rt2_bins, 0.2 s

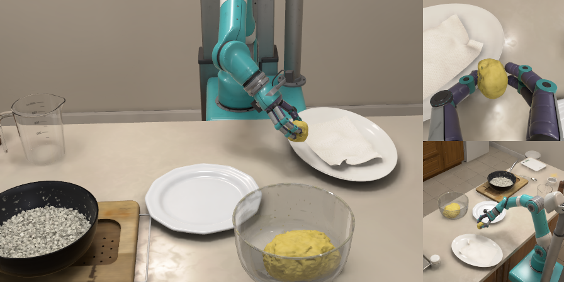R 491 123 116, 37 66 -65, 92 -37 15, 28, tips 0 -21 122, 10 20 123, -10 22 123. Camera 1841 -39 916, -85 -2 -52, -1 100 -3

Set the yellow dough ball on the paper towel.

0 104 162 118 128 131 152 223 128 129 128 128 128 128 128 127 127
